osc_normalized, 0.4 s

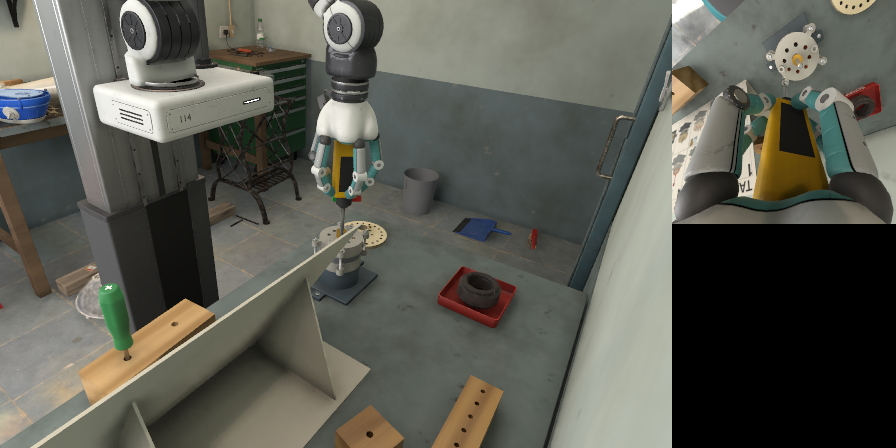R 496 9 1098, -1 0 -100, 100 7 -1, 39, tips 0 -28 146, 26 -9 146, 17 22 146, -15 21 146, -26 -10 146. Base. Camera 852 -571 1408, -46 73 -50, 83 55 4

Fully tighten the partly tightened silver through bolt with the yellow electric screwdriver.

[-0.153, 0.003, 0.079, -0.003, 0.002, 0.020, 0.70, 0.000, 0.000, 0.000, 0.000, 0.000, 0.000, 0.000, 0.000, 0.000, 0.000, 0.000, 0.000, -0.004, 0.010, -0.006, 0.000, 0.000, 0.000]
